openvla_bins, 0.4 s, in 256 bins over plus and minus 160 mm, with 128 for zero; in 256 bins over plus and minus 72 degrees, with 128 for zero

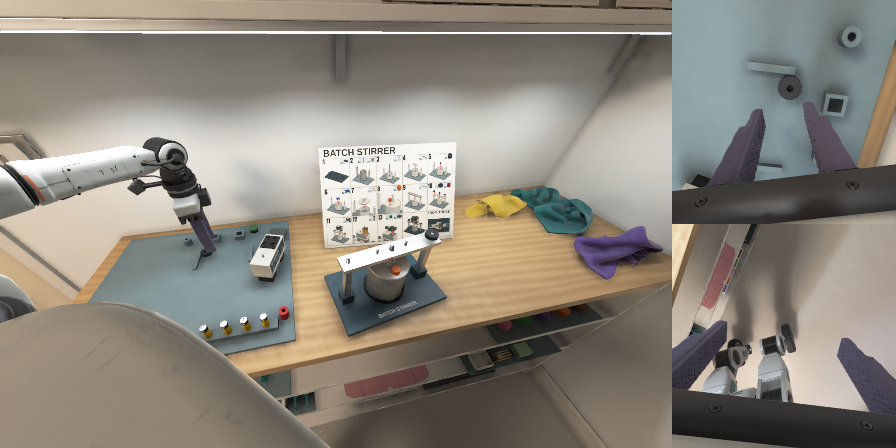R 393 175 155, 0 77 64, 53 55 -65, 128. L -361 51 641, 0 77 63, -45 -57 69, 45. Base. Head 33 40. Camera 1363, 0 -77 -64

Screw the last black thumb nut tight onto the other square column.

128 128 128 128 128 128 255 110 134 134 128 128 128 90 128 128 128 128 128
